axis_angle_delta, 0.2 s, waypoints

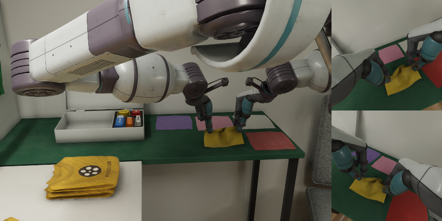R 511 -212 61, 8 25 -96, 96 -29 1, 0, tips 21 46 155, 25 65 155, 9 55 83. L 550 -108 61, -11 -26 -96, -92 39 0, 0, tips 21 -47 154, 25 -66 155, 9 -54 86. Base. Camera -345 500 519, 84 -41 -35, -44 -90 -1

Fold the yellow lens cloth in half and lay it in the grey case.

right position: 0.1 0.0 1.3; rotation: 0.01 0.10 -0.99 0.7; thumb: 0.1 1.0 -0.3; index: 0.1 -0.8 -0.2; middle: 0.0 0.0 0.0
left position: 0.3 0.2 1.3; rotation: 0.00 0.00 -1.00 1.0; thumb: 0.1 -0.6 -0.2; index: 0.1 0.7 -0.2; middle: 0.0 0.0 0.0
base: 0.0 0.0 0.0
